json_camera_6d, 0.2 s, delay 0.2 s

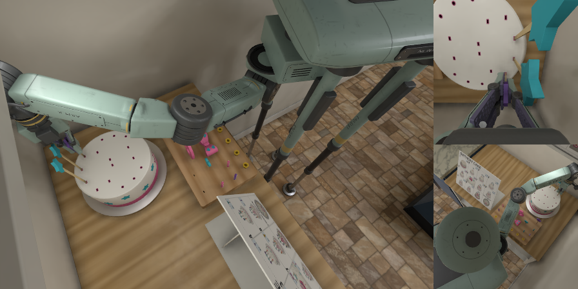R -409 6 621, -1 48 88, -85 46 -26, 4. Base. Camera 1591, 1 -47 -88
{"arm": {"position": [-0.409, 0.006, 0.621], "rotation": [0.529, 0.749, -0.399, -0.849, 0.461, -0.259], "gripper": 0.004}, "base": [0.000, 0.000, 0.000]}

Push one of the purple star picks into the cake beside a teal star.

{"arm": {"position": [-0.409, 0.006, 0.621], "rotation": [0.529, 0.749, -0.399, -0.849, 0.462, -0.257], "gripper": 0.018}, "base": [0.000, 0.000, 0.000]}
